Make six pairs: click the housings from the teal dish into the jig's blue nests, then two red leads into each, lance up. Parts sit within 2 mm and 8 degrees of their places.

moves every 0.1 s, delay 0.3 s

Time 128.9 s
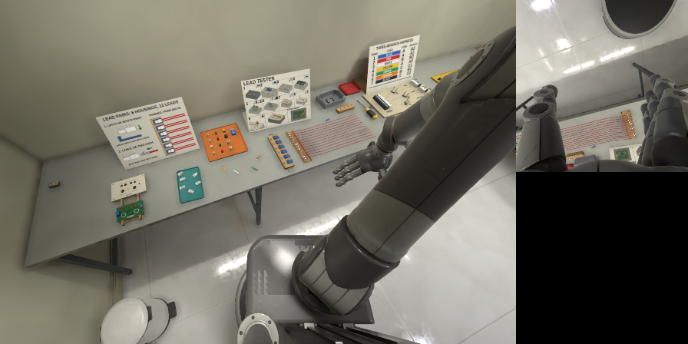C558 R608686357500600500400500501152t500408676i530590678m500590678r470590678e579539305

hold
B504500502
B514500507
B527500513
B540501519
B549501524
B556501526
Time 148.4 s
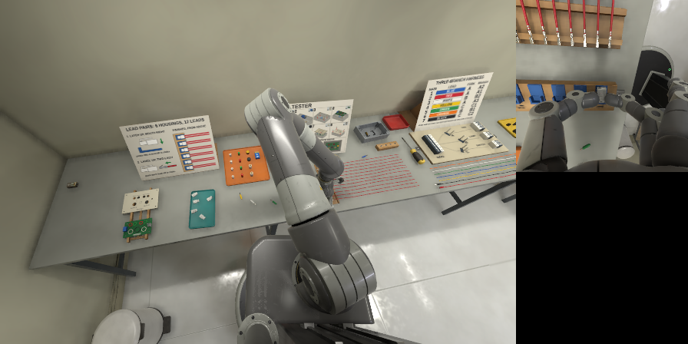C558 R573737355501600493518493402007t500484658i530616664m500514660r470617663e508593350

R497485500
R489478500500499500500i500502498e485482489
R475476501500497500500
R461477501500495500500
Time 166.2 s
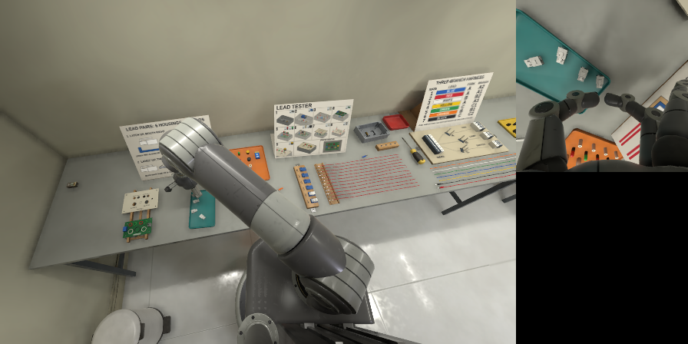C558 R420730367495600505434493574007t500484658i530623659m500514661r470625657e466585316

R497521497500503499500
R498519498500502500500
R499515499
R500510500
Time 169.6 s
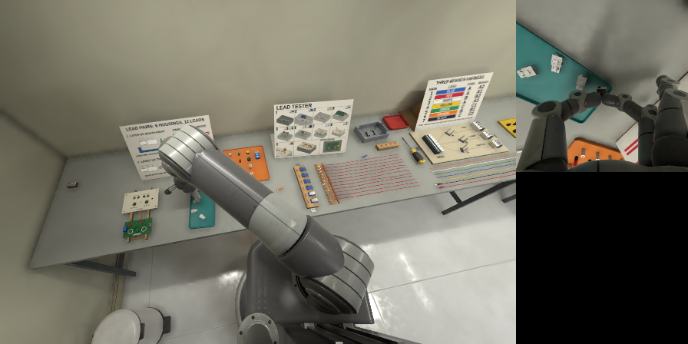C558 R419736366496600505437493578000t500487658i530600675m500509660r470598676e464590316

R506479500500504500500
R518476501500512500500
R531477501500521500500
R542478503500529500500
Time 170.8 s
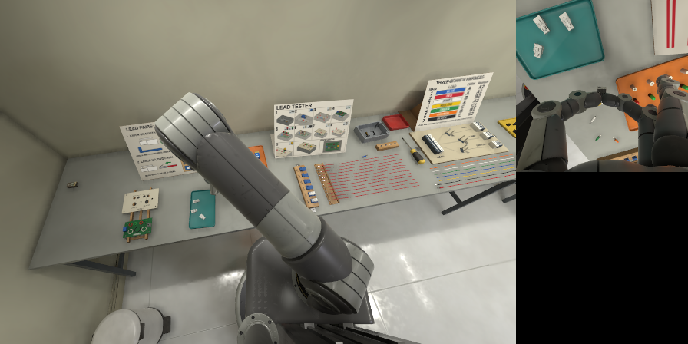C558 R458719368501600507528493596000t500487658i530600675m500509660r470598676e473567312

R552500503500536499500e508499509
R553500504500536500500e510500511
R554500504500536500500e510502512
R553500503500536499500e511503514
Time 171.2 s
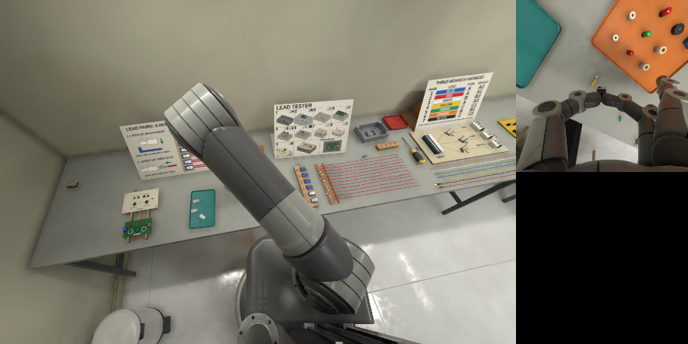C558 R482718369505600505576493565000t500487658i530600675m500509660r470598676e478565315

R552500503499536500500e512504515
R553500503500536500500e512506516
R553500504500536499500
R553500504500536499500
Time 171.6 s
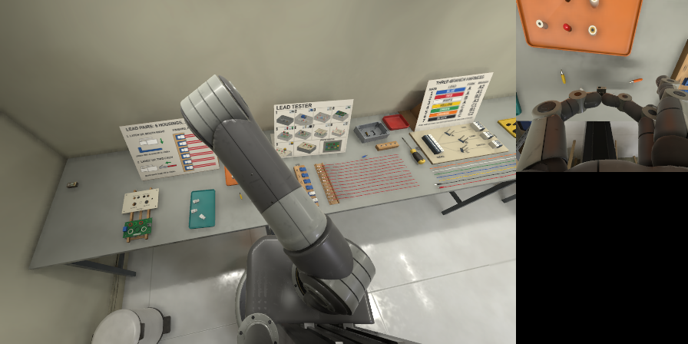C558 R506718370507600501599493514000t500487658i530600675m500509660r470598676e483565320

R553501503500536500500
R553503503500536500500
R554505503500536499500
R553510504500536500500
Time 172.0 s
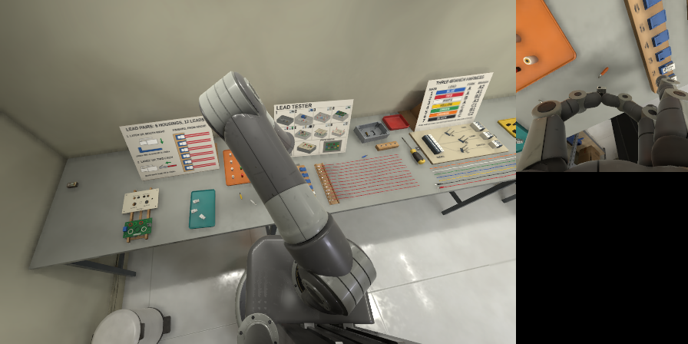C558 R527719372506600498593493465000t500487658i530600675m500509660r470598676e489568328

R551514504500535500500
R548517503500532500500
R540518502500528500500
R527520501500519499500
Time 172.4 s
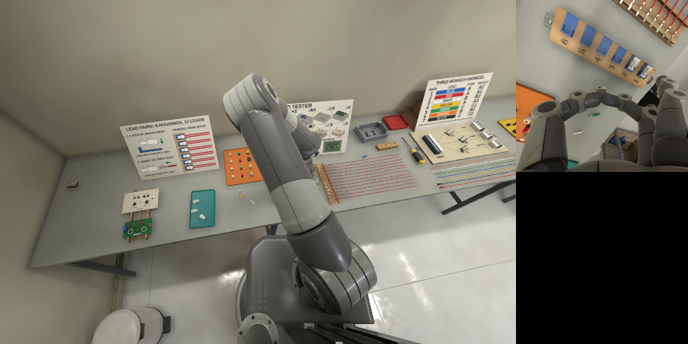C558 R553722373503600494553493416000t500487658i530600675m500509660r470598676e498576339

R514520501501509499500
R506512500501503500500
R501503500
hold
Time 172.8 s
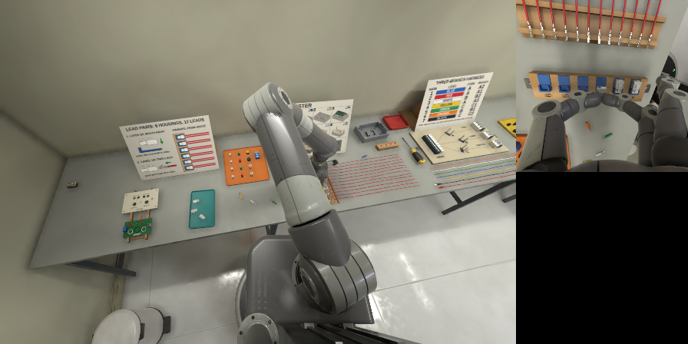C558 R568731374501600493520492402000t500487658i530600675m500509660r470598676e507588348

hold
hold
hold
hold
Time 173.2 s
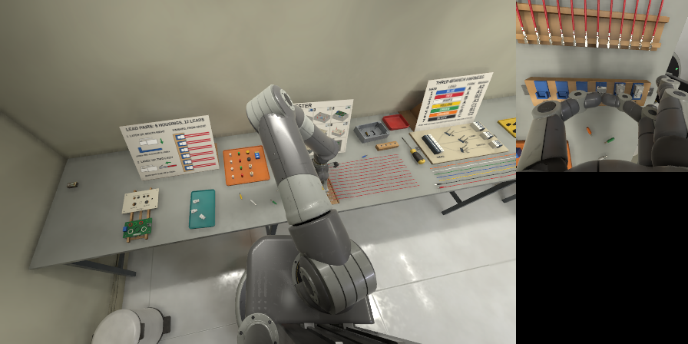C558 R569733374501600493518493402000t500487658i530600675m500509660r470598676e509590349

R500501500
R499503499
R500505499
R500506500
R500506500
R500505500
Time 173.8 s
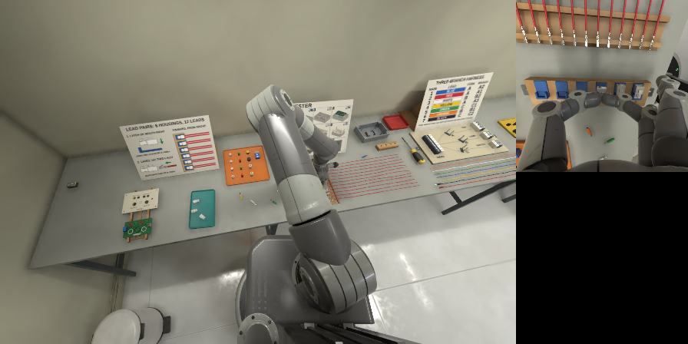C558 R569733374501600493518493402000t500487658i530600675m500509660r470598676e509591349

R500505500
R500505500
R500505500
R500505500
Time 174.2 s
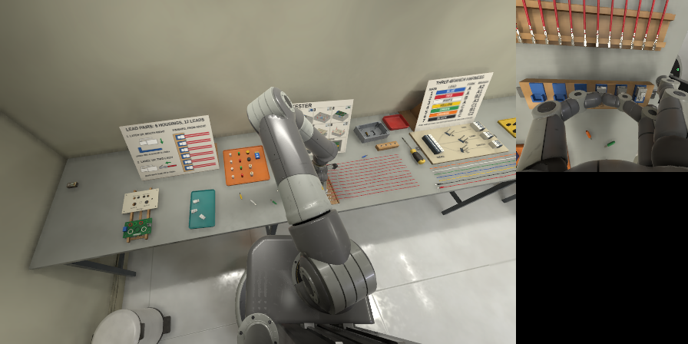C558 R569736374501600493518493402000t500487658i530600675m500509660r470598676e510593350

R501506500
hold
R501505500
hold
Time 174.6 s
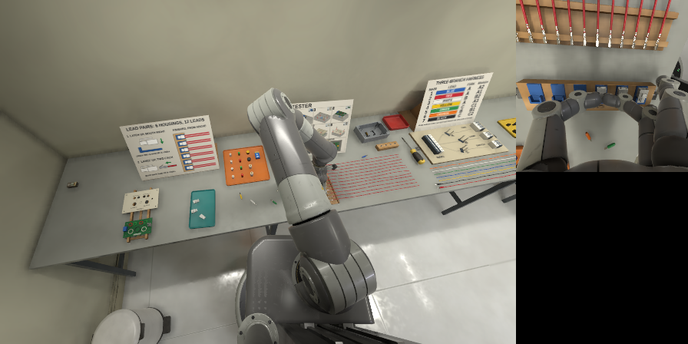C558 R569737374501600494518494402000t500487658i530600675m500510660r470598676e510594351

R501502500
R501500500
R501499500
R501498500
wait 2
